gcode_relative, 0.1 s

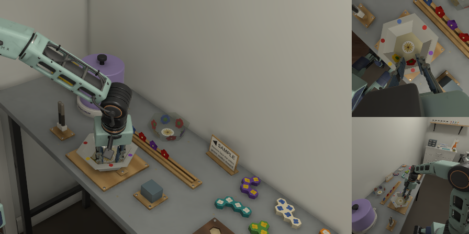R 365 -244 848, 22 23 -95, 73 -69 0, 37. Base. Camera -395 -852 1724, 71 39 -59, 54 -83 11

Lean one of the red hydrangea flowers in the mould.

G91 G1 X0.3 Y0.3 Z3.4 A0.0 B0.0 C0.0 S36.9
